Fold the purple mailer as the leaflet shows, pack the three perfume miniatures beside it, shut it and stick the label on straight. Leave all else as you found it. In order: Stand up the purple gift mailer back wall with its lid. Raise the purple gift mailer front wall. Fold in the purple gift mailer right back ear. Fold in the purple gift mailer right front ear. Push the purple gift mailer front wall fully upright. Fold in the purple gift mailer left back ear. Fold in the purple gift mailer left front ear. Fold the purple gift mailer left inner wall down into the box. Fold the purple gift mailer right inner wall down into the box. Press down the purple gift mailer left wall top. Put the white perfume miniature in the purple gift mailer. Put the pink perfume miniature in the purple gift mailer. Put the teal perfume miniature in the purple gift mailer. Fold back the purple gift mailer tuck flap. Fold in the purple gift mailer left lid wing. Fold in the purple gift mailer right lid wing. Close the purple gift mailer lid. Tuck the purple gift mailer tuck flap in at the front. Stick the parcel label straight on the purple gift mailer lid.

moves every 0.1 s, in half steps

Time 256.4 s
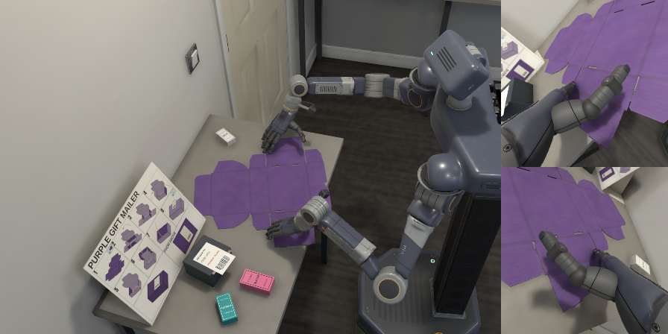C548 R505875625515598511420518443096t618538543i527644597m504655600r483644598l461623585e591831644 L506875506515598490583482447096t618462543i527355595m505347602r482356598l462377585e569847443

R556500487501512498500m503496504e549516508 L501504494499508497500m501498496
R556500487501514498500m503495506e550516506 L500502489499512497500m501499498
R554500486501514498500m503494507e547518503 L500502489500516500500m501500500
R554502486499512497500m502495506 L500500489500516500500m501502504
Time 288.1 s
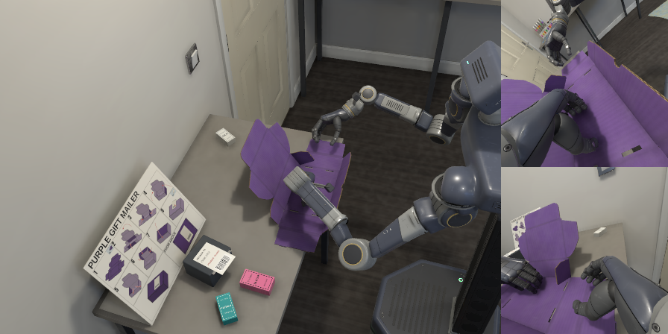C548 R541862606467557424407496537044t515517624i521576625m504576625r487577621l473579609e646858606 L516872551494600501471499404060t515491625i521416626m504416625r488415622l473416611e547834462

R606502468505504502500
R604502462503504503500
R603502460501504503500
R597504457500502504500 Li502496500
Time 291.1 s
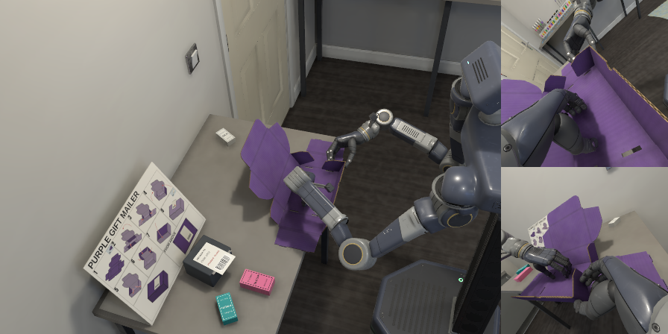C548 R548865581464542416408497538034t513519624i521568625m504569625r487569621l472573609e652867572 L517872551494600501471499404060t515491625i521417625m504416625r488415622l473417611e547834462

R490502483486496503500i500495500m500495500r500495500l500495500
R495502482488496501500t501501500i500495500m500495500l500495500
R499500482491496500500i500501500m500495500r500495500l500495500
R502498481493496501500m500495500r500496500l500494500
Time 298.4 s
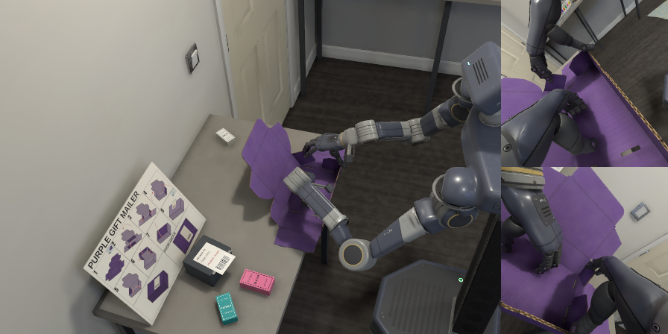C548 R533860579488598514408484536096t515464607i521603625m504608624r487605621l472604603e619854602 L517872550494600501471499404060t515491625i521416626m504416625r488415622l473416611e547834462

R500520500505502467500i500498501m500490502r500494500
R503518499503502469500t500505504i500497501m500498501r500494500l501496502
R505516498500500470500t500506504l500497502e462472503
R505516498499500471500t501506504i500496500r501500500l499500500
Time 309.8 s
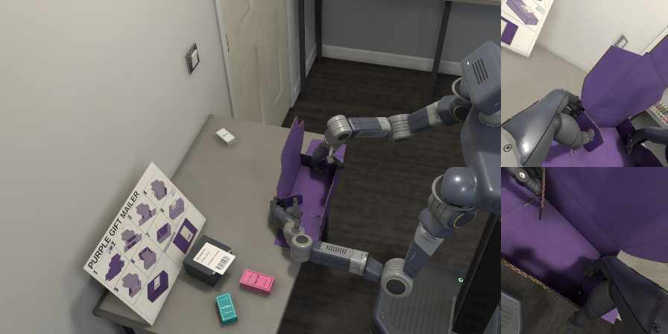C548 R540869577538592502413535534086t514490623i519589626m506592625r486588622l472591608e605846600 L500864541535526590593500463027t515473624i521432626m504431625r487433622l472437609e577859455

L500500520t502487497i499510498m500506499
L498500519500496500500t501489497
L496500520t501490497i500508498m500505499
L496500520500496500500t500493498i500507498m501504499
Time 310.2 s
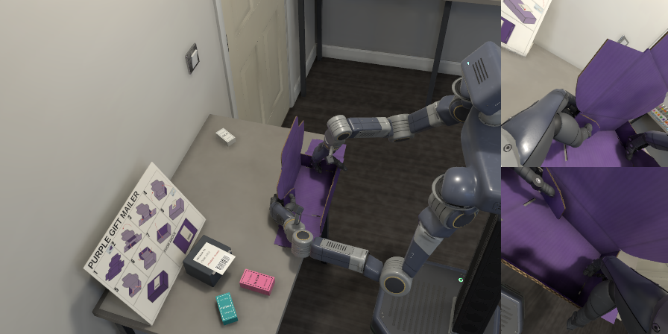C548 R540869577538592502413535534086t514490623i519589626m506592625r486588622l472591608e605846600 L500864545534526591594500465011t515464622i521439624m504437624r487435621l472436609e577859457

L495500515t500494499i500507499r500501500
Lt501494499i500505499m500503500
Lt501492498i500505499m500503500
Lt501490497i500506498m500504500r500501500
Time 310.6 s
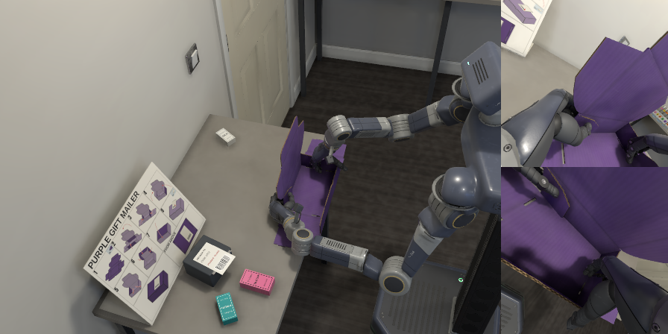C548 R540869577538592502413535534086t514490623i519589626m506592625r486588622l472591608e605846600 L499864546532526591594500467005t515462622i521443624m504441624r487435621l472436609e577859457

Lt501489496i500507498
Lt501494498i500504499m500501500
Lt500499500i499500500m500499500r500499500
Lt500502500i500498500m500497500r500498500l500498500
Lt500503500i500497500m500496500r500496500l500497500
Lt500504500i500496500m500495500r500495500l500496500
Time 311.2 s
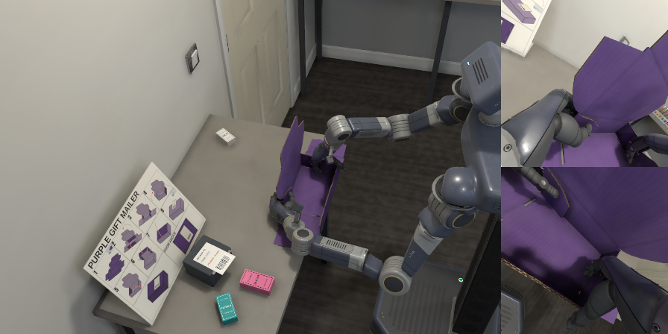C548 R540869577538592502413535534086t514490623i520589626m506592625r486588622l472591608e605846600 L499864547532526591594500467010t515465622i521441624m504439624r487433621l472434609e576859457

Lt500509501i500491500m500492500r500493500l500493500
Lt500518502i500486501m500487501r500489500l500488500
Lt500520501i500487501m500489501r500493500
Lt501518501m500493501
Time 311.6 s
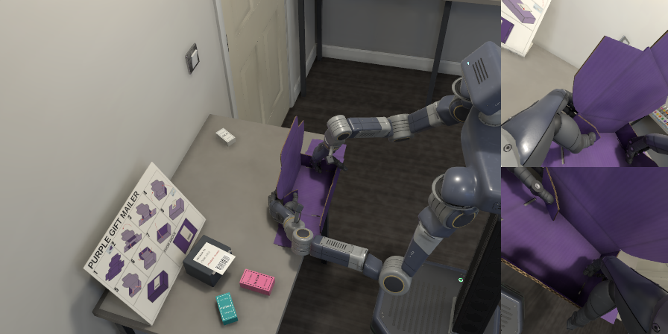C548 R540869577538592502413535534086t514490623i520589626m506592625r486588622l472591608e605846600 L499864547532526591594500467043t515484624i521426625m504426625r487423621l472422609e576859457

Lt501512500m500497500
Li500498500
Lt500499500i500499500
Lt500493500
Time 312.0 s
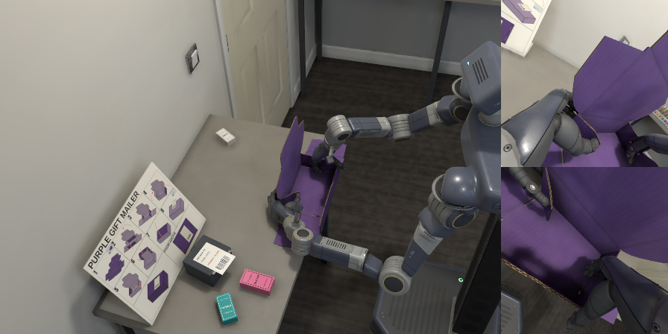C548 R540869577538592502413535534086t514490623i520589626m506592625r486588622l472591608e605846600 L499864547532526591594500467052t515491624i521424625m504424625r487423621l472421609e576859457

Lt500492500
L500502496t500492500
L499502487500504500500t500494500
L498500475500506500500t499495500
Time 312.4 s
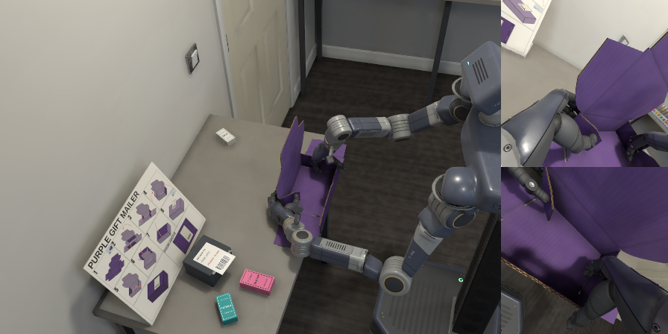C548 R540869577538592502413535534086t514490624i520589626m506592625r486588622l472591608e605846600 L499864545534526590594500465044t515483624i521424625m504424625r487423621l472421609e576859457

L494500469498506499500
L488500462494506499500t500499500
L477498453490504502500t500501500e481484474
L473494438483498508500t500502500
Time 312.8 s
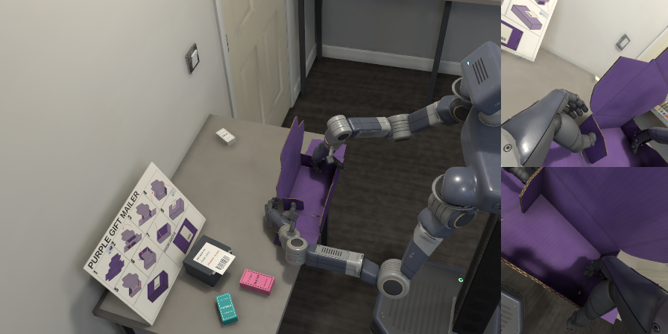C548 R540869577538592502413535534086t514490624i520589626m506592625r486588622l472591608e605846600 L497864537536529588593499462043t515482624i521424625m504424625r487423621l472421609e574857453

L477490422475494511500t500501500
L496488415470492513500
L527490418472490514500
L558492427479490513500
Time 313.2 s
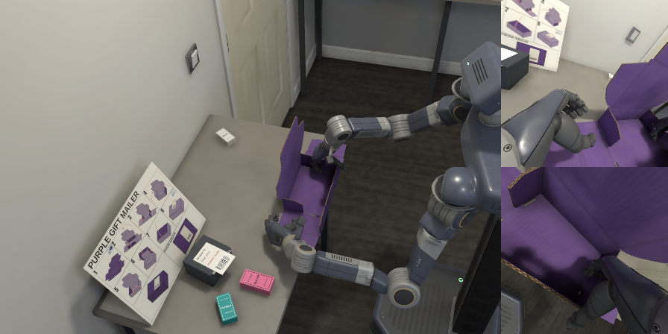C548 R540869577538592502413535534086t514490623i519589626m506592625r486588622l472591608e605846600 L496862518527549583595501468044t515483624i521424625m504424625r487423621l472421609e579857446

L581494439486492511500e597536503
L593498451492494509500
L599500463497496507500
L599502469500496504500
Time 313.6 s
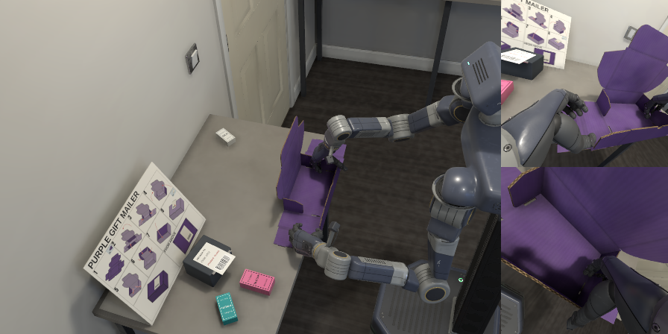C548 R540869577538592502413535534086t514490624i519589625m506592625r486588622l472591608e605846600 L515862506518557580596506474044t515483624i521424625m504424625r487423621l472421609e602865453

L599502469501496503500
L596504476501498503500
L588510493501498503500
L558514517503500499500
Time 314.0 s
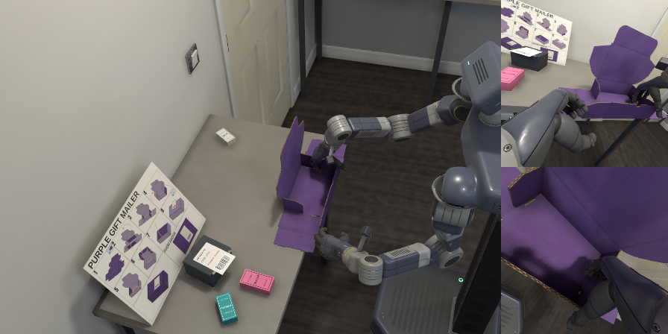C548 R540869577538592502413536534086t514490624i520589625m506592625r486588622l472591608e605846600 L537863502512556582597509479044t515483624i521424625m504424625r487423621l472421609e618866482

L506512546507504494500
R504520502 L464508563510506493500
L449504563510506493500
L456502566509506495500
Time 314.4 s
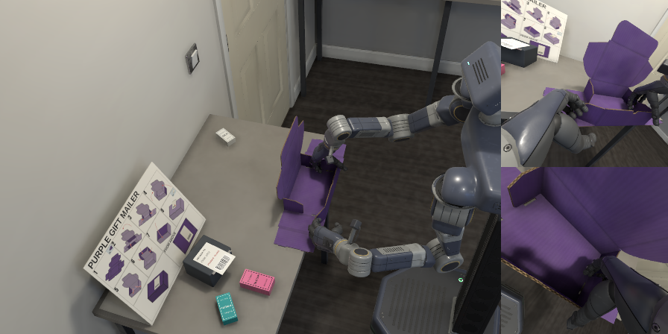C548 R540869577539592502413536534086t514490624i519589625m506593625r486588622l472591608e605846600 L530864514518551584597506476044t515483624i521424625m504424625r487423621l472421609e618867478

L472500575
L485500565
L495500537
Li501498500
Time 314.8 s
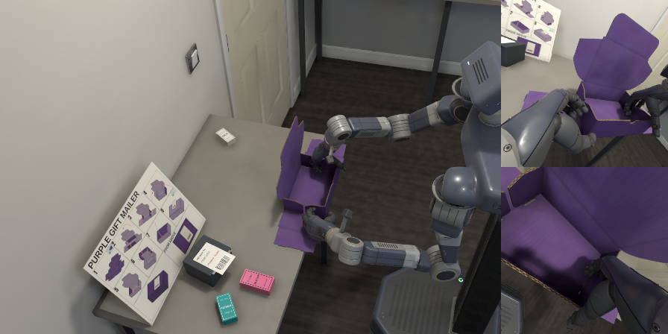C548 R540869577538592502413535534086t514490624i520589625m506593625r486588622l472591608e605846600 L527864524519550585597506475043t515483624i521425625m504424625r487423621l472421609e615868471

hold
Li501497500
L499502506503500499500t500495500i500504500m500504500r500504501l500506500
L499504513506502496500
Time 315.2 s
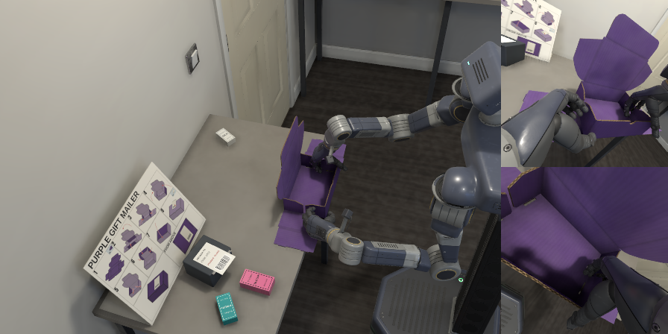C548 R540869577538592502413536534086t514490624i520589625m506593625r486588622l472591608e605846600 L527864524519549585597506476042t515482624i521425625m504425625r487424621l472423609e615868472

L499504517511504494500m500504500r500505500l500506500
L501504518512504492500t500496500i500504500m500504500r500506500l500506500
L501504518511504494500t500496500i500504500m500504500r500506500l500505500
L503504519511504494500t500496500i500504500m500504500r500505500l501505500
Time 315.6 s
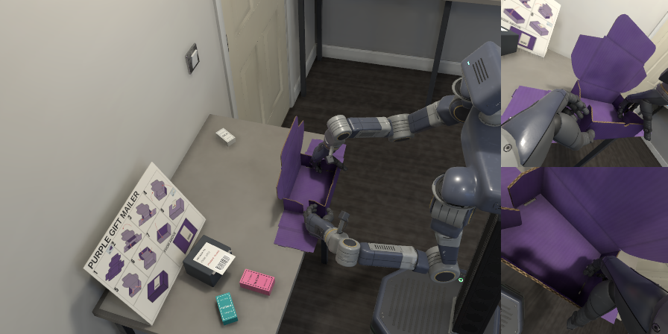C548 R540869577538592502413535534086t514490624i520589625m506593625r486588622l472591608e605846600 L527865528524539589596503473029t515476624i521431625m504431625r487432622l472432609e614868470

L504504517511504494500t500496500i500504500m500504500r500506500l501505500
L506502516511504494500t500496500i500498500m500504500r500506500l500505500
L509502515509504495500t500501500m500504500r500505500l500504500
L511500516506504496500m500504500r500506500l500504500
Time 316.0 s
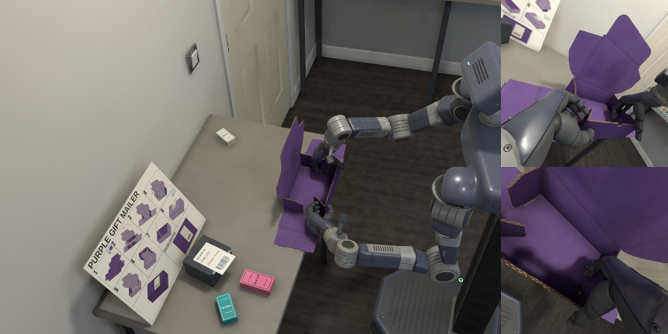C548 R540869577538592502413536534086t514490624i520589625m506593625r486588622l472591608e605846600 L529865531528531591595502470026t515474624i521430625m504436625r487439622l472437609e615868470

L513498515505504498500t501496499i500501500m500499500r500499500l500498500
L514498513505504498500t501491499i500504500m500500499
L513498510504502495500t501491499l500497500
L512500512504504495500m500501500r500499500
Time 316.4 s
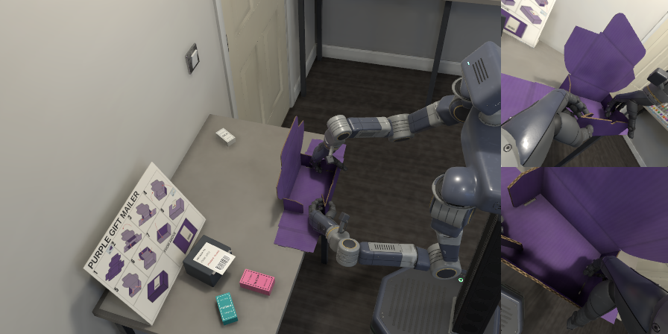C548 R540869577538592502413536534086t514490624i520589625m506593625r486588622l472591608e605846600 L532864534531527591595500468017t516466623i521433625m504436624r487437622l472435609e616867473

L511500509t500497499i500502499m500502500r500501500l500502500
L507500505503502499500t500496499i500503499m500503500r500502500
Lt500496499i500503500
Lt500496499i500503500m500503500
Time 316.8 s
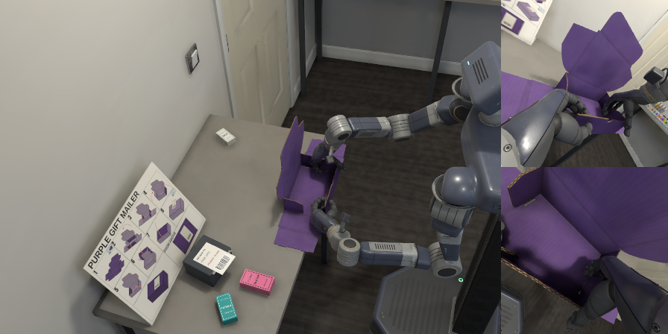C548 R540869577538592502413535534086t514490624i520589625m506593625r486588622l472591608e605846600 L534864535532525591594501467011t516463623i521436624m504437625r487439622l472437609e617867474

Lt500495499i500503500m500503500r500501500l500501500
Lt500494498i500504499m500504499r500502500l500502500
Lt500494498i500504499r500502500
Lt501494498i500505499m500504499r500502500l500502500
Lt500496498i500503499m500503499l500501500
Lt500499500i500501500m500501500r500500499l500499500
Lt500501500i500498500m500499500r500498500l500498500
Lt500502500i500497500m500497500r500497500l500496500
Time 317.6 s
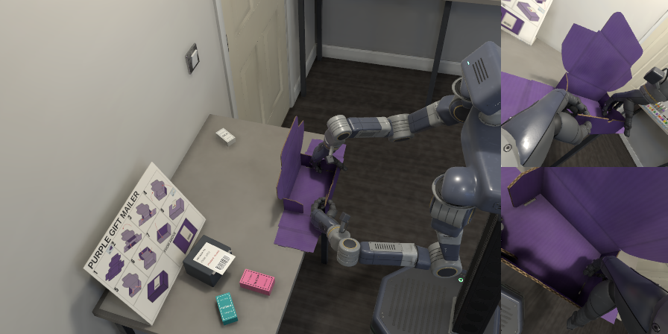C548 R540869577538592502413535534086t514490624i520589625m506593625r486588622l472591608e605846600 L533864535532525591594501467006t516460622i521438624m504439625r487441622l472439609e617867474

Lt500504500i500496500m500496500r500496500l500496500
Lt500506501i500495500m500494500r500494500l500494500
Lt500517502i500487501m500485500r500488500l500487501
Lt499526502i500476500m500480500r500482500l498478501
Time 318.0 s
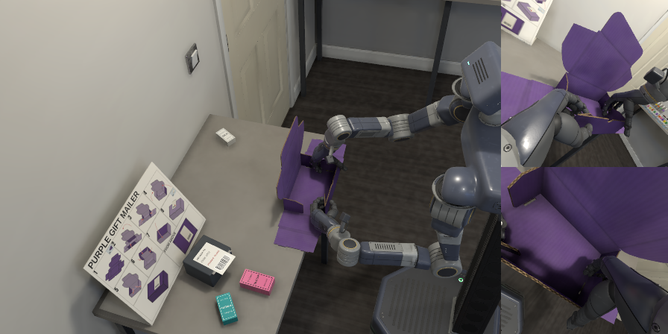C548 R540869577538592502413535534086t514490624i520589625m506593625r486588622l472591608e605846600 L533864535532525591594501467017t516465622i521432625m504433625r487435622l472433609e617867474

Lt499531502i500467499m500477501r500476500l499478499
Lt500531501i500463494m500478501r501477501l500481496
Lt500524499i500481498m500477500r500478500l502487495
Lt500514498i500497500m500485499r500486499l502491496
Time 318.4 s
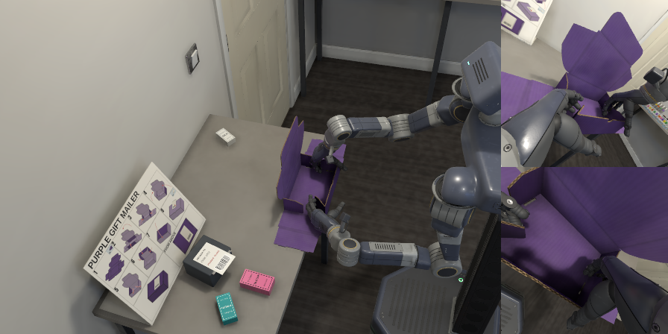C548 R540869577538592502413535534086t514490624i520589625m506593625r486588622l472591608e605846600 L533864535532525591594500467096t515506625i521389622m504400626r488403623l471404607e617867474

Lt500506498m500493499r500490499l501492496
Ll500494497
hold
hold
hold
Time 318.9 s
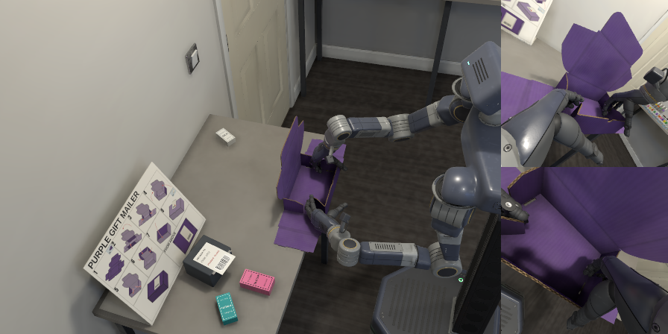C548 R540869577538592502413535534086t514490624i520589625m506593625r486588622l472591608e605846600 L533864535532525591594500467096t515512623i521394624m504393625r488393622l472396603e617867474

hold
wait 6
L496502498
L491502492495498502500
L487504485491494505500
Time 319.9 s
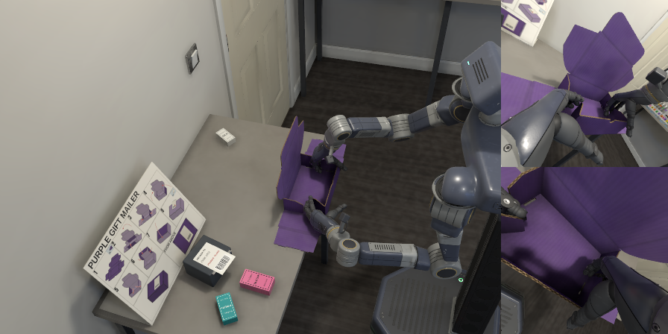C548 R540869577538592502413535534086t514490624i520589625m506593625r486588622l472591608e605846600 L533864534531527591594501467096t515512623i521394624m504393625r488393622l472396603e617867473

L485504480490492507500
L483504473489494506500
L485498459489494506500
L490492443486494507500
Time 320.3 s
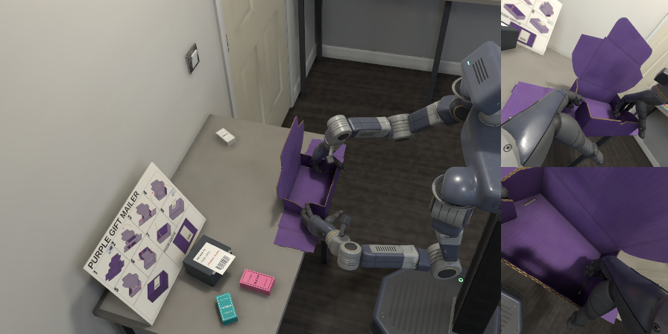C548 R540869577538592502413536534086t514490624i520589625m506593625r486588622l472591608e605846600 L529864525524537590596503473096t515512623i521393624m504394625r488393622l472396603e616867473

L496486430480492511500
L496482429477492518500
L488484453477504532500
L475488482482516542500
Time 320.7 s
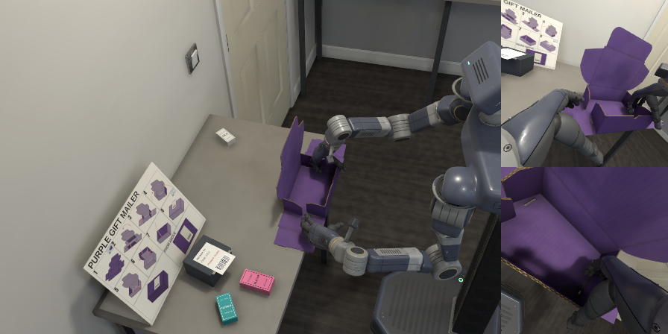C548 R540869577538592502413535534086t514490624i520590625m506593625r486588622l472591608e605846600 L527861513515555582594517472096t515512623i521394624m504394625r488393622l472396603e615868472

L466496498486524546500
L465500500493528547500
L472506490499530548500
L478510475508528547500e470492454
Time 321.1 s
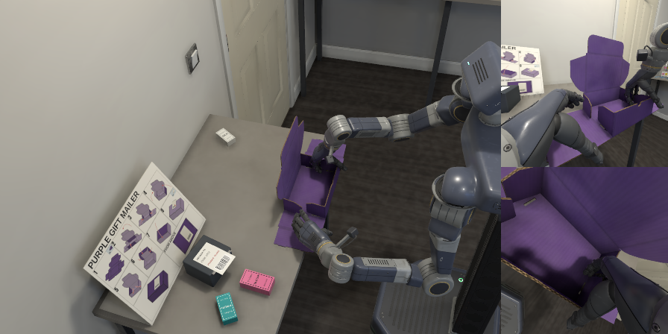C548 R540869577538592502413536534086t514490624i520589625m506593625r486588622l472591608e605846600 L520862511511563577575546452096t515512623i521394624m504394625r488393622l472396603e606867459

L487510459517522547500e486494472
L496510448523514547500e498498490
L503510443527506549500
L507512444527500549500
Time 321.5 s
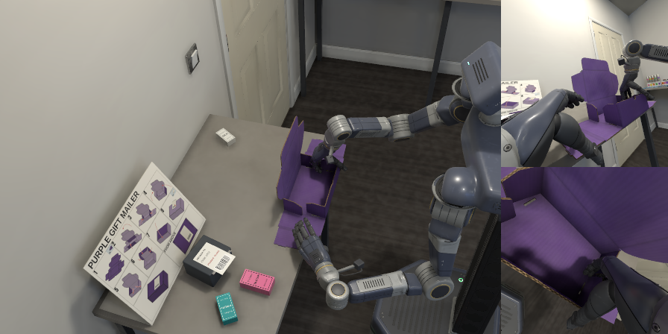C548 R540869577538592502413535534086t514490624i520589625m506593625r486588622l472591608e605846600 L519864499497550587549576458096t515512623i521394624m504394625r488393622l472396603e605866456

L507516449525492548500
L507520453523486547500
L508524458521480546500
L509528465519476546500
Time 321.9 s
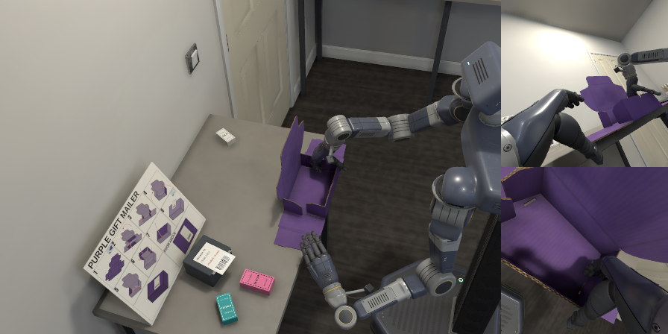C548 R540869577538592502413536534086t514490624i520589625m506593625r486588622l472591608e605846600 L520867489471529591521595477096t515512623i521394624m504394625r488393622l472396603e607867459

L509536474517470542500
L507544484512464538500
L511554496506458535500
L513562506502454531500
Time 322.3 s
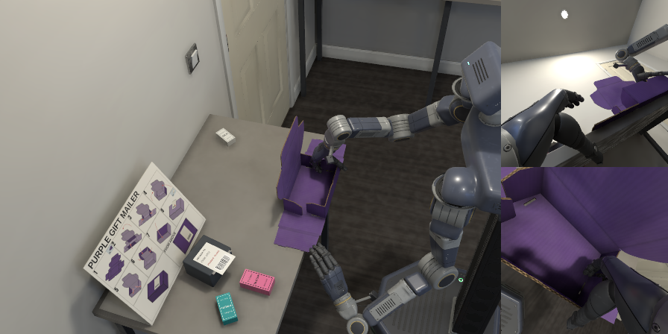C548 R540869577538592502413536534086t514490624i520589625m506593625r486588622l472591608e605846600 L521875486445511583500599487096t515512623i521394624m504394625r488393622l472396603e610868465

L516572518495454526500
L520578529489454519500
L524586539486454516500
L525582542484460511500
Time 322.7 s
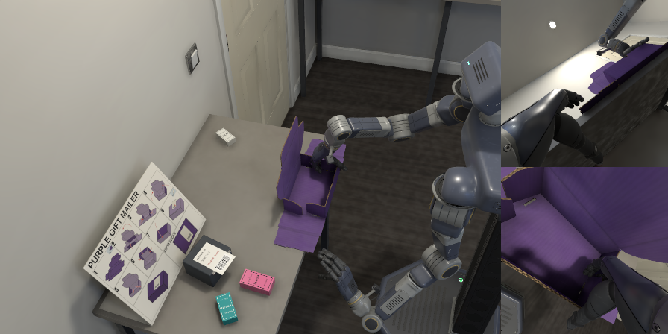C548 R540869577538592502413535534086t514490624i520589625m506593625r486588622l472591608e605846600 L525892490418504558490597480096t515512623i521394624m504394625r488393622l472396603e615868473

L517550527489476504500
hold
hold
hold
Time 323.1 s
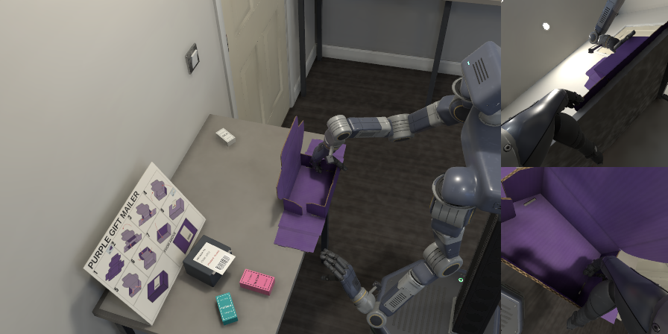C548 R540869577538592502413535534086t514490624i520589625m506593625r486588622l472591608e605846600 L527898493413504548491596475096t515512623i521394624m504394625r488393622l472396603e616867475

hold
hold
L496500498
hold
hold
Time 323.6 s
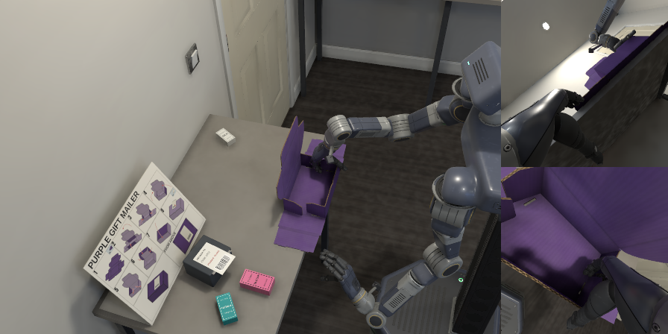C548 R540869577538592502413535534086t514490624i520589625m506593625r486588622l472591608e605846600 L527898493413504549491596474096t515512623i521394624m504394625r488393622l472396603e616867474

hold
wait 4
Rm498502500 L472496514499498502500t500491502i500511502m500506500r500506500l500505503
R506520501t501504501i501507500m498503500r502504500l500502499 L447490527t500485502i500517502m500512500r500512500l500509505
Ri501508500m498505500r501508500l500506497 L449478526501498498500i500515501m500512500l500510505
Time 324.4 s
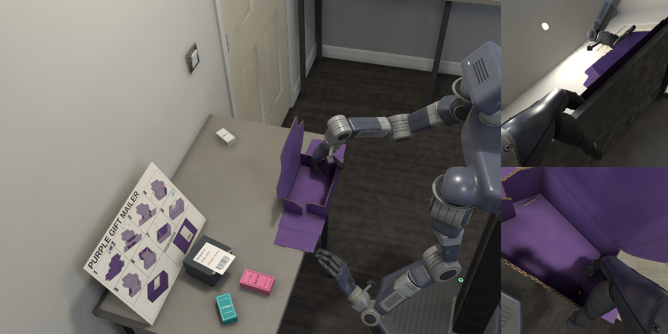C548 R540869577538592502413535534086t514490624i520590625m506593625r486589622l472591608e605846600 L523897495412504548490596474094t515508624i521400625m504397625r488397622l472399604e613868470

Ri501509500m498506501r501510500l500508497 L464462522503496499500t500492500i500511500m500512500r500511500l500510504
Rt501503500i502510499m498506500r502508499l500507497 L483446514i500510500m500512500r500511500l500510502
Rt501503501i502512499m498507500r502507499l500505498 L498434510503500499500i500504500m500512500r500511500l500508501
Rt501503500i503513498r503505499l500502499 L501430507501504498500t500498498i500504500m500505500r500509500l500505500e532492562
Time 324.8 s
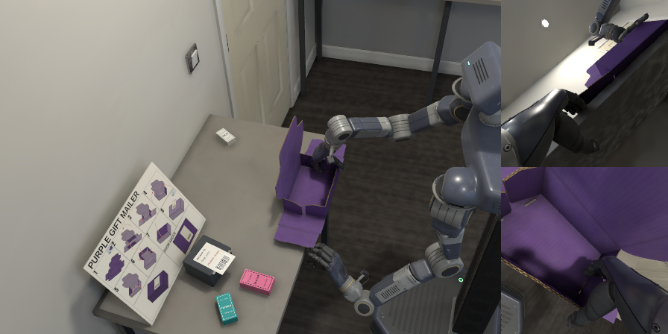C548 R540869576538592502413535534085t515493624i519590626m506596625r485599622l472599605e605846600 L516886498412504547491597476064t515496625i521417626m504416625r488414622l472415609e618867476

Ri503515498m497506500r504503499 L501430512496508498500t500491500i500503500m500504500r500505500l500503500
Rt501503500i504516496m496506499 L504432517495514498500t500496500m500501500
Ri504518496r504501500 L507434525493520497500t501485499i500510499m500505499
Ri504520494m495506499r505500500 L502436529488524497500t502473495i500516497m500507498
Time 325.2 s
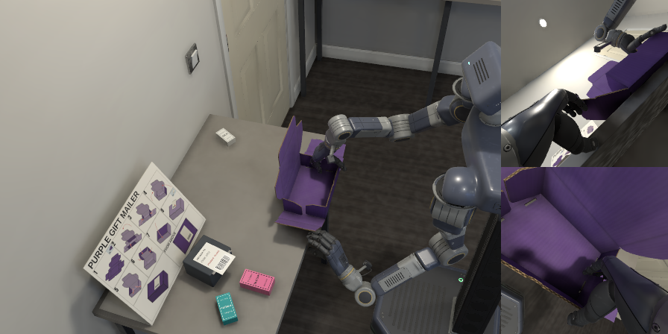C548 R541868576538592502413535534084t515495624i520591628m506598625r486602621l472598605e605846600 L518871502417507555490596473051t515488625i521423626m504421625r488419622l472417609e622865484

Ri505523492 L496438533485526495500t502471494i500514497m500507498
Ri505525491r505497500 L478450536485528495500t499508501i500490501m500495501
Rt500500501i505525490m495504500 L460464537485528494500i500485502m500491502
Ri505527489m494503500r504496501 L446474538487524494500i500484502m500493502
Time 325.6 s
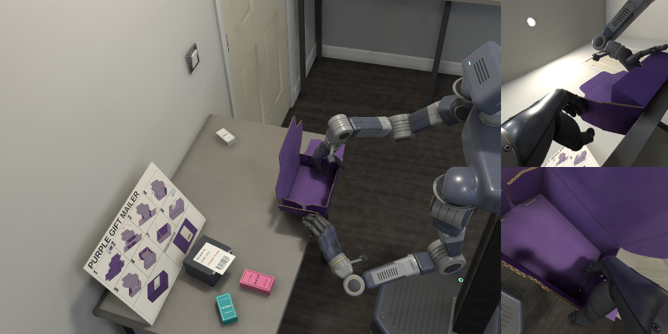C548 R541868577538592502413535534086t516495624i520593628m506600625r487602621l472598605e605846600 L516861509429516568488593465033t516474623i521428625m504423625r488419622l472417609e617867474

Ri505526489 L439480539492520494500i500491500m500498500
Rt500508501i502514496m497499500r502495501l500499500 L440484543495514496500i500494500
Rt500518502i501504499m498495500r501496500 L445486541497508497500m500501500
Rt501529501i500497500m498492500 L466492527499504497500
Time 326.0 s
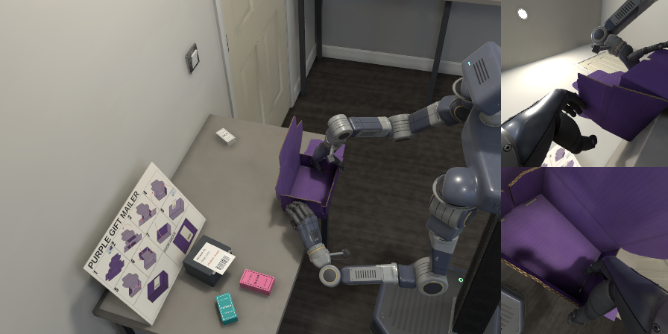C548 R541868576538592502413536534081t515499625i520592628m506599625r486598621l473595607e605846600 L503856519440523577486591461053t515486625i521416625m504419625r488419622l472417609e601867459

Rt501527500i501496500m498493500 L486498511i500499500
Rt501515501i501501500m498496501 Li501500500
Rt501506501i501505500m498499501 Li501501500
Rt501501501i502507499m498501501 Li501502500
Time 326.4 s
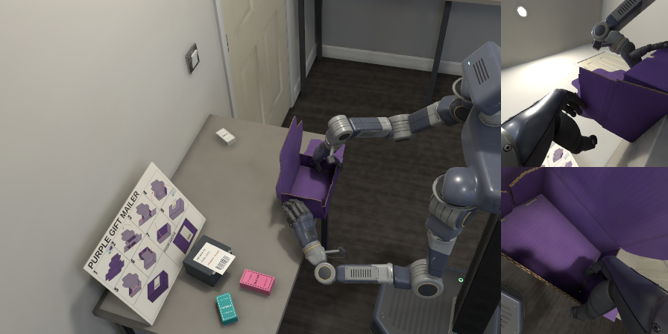C548 R541868576538592502413535534073t514505626i519591628m506597626r486597621l473594607e605846600 L501855520441523577486591462053t515486625i521416625m504420625r488419622l472417609e599866458

Rt501499500i502509498m498501500 L499502502i500502500
Rt501499500m498502499l499504498 L505496518497498501500i500502500
R505524502t501496500i502510498m498503500r502503500l499506498 L515488546494498504500i500502500
R508524501t501491499i502512497m498505499l499506497 L522488569487498505500
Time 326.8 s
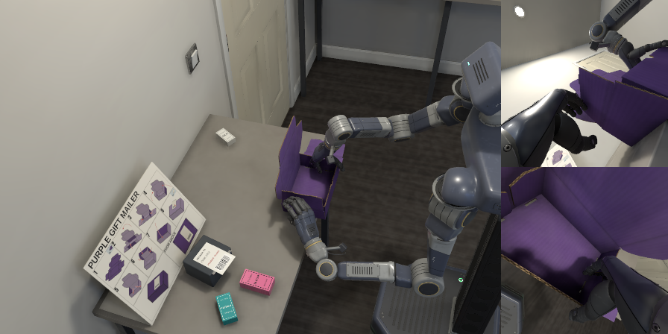C548 R540868576538593502413535534078t514500625i519591628m506597626r486598621l473596607e605846600 L503854524439524576486590460052t515486625i521420625m504420625r488419622l472417609e601867459

R510524502t501491499m498506500r502503500l499506497 L525500577480498506500
Rt501493499i502513497m498506500r502504500 L522508564474500508500e503500499
Rt501496499i502515496 L514510543467500512500i500499501
Ri503517495m497506499r503503501 L508510526459500513500
